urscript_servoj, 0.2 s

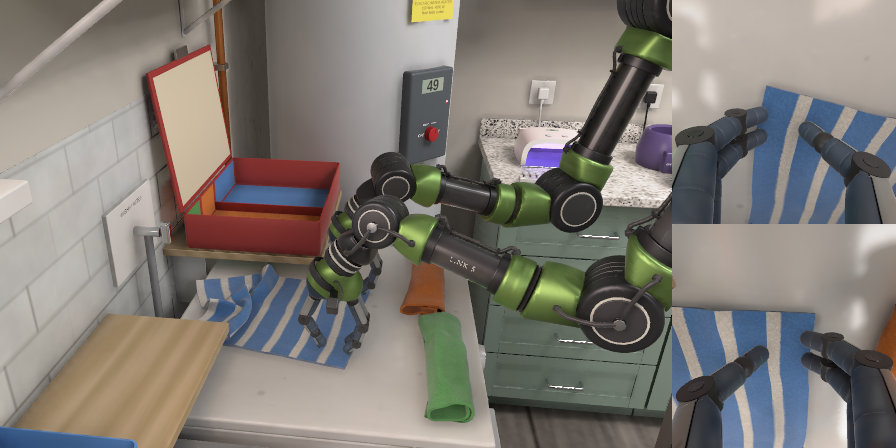R joints -14 12 94 -10 -68 -165, 589 -108 35, -1 0 -100, -100 0 1, 29, tips 0 -23 145, 12 23 146, -12 23 146. L joints -17 14 91 -12 -67 -162, 599 81 35, -1 0 -100, 100 -1 -1, 28, tips 0 22 145, 12 -23 146, -12 -23 146. Torso joints 670. Base. Camera 501 887 628, 11 -90 -42, -99 -13 1
servoj([-0.2515, 0.2035, 1.6442, -0.1716, -1.1811, -2.8806]) # right
rq_move(196) # right
set_thumb([0.000, -0.023, 0.145]) # right
set_index([0.012, 0.023, 0.146]) # right
set_middle([-0.012, 0.023, 0.146]) # right
servoj([-0.3041, 0.2481, 1.5828, -0.2067, -1.1695, -2.8315]) # left
rq_move(198) # left
set_thumb([0.000, 0.022, 0.145]) # left
set_index([0.012, -0.023, 0.146]) # left
set_middle([-0.012, -0.023, 0.146]) # left
set_torso([0.670])
set_base([0.000, 0.000, 0.0000])

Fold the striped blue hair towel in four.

servoj([-0.2474, 0.2002, 1.6343, -0.1712, -1.1669, -2.8830]) # right
rq_move(206) # right
set_thumb([0.000, -0.020, 0.144]) # right
set_index([0.012, 0.020, 0.145]) # right
set_middle([-0.012, 0.020, 0.145]) # right
servoj([-0.3010, 0.2492, 1.5670, -0.2061, -1.1530, -2.8312]) # left
rq_move(204) # left
set_thumb([0.000, 0.021, 0.145]) # left
set_index([0.012, -0.021, 0.146]) # left
set_middle([-0.012, -0.021, 0.146]) # left
set_base([0.000, 0.000, -0.0003])
